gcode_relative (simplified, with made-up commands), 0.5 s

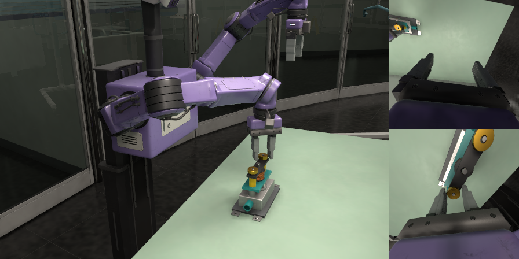R 470 -55 132, 0 0 -100, -79 -61 0, 37. L 475 242 393, 0 0 -100, 0 100 0, 94. Base. Camera 793 -1079 609, -45 82 -35, 88 47 -3

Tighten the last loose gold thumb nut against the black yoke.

T1 G91 G1 X0.1 Y0.0 Z0.0 A0.0 B0.2 C60.0 S37.3
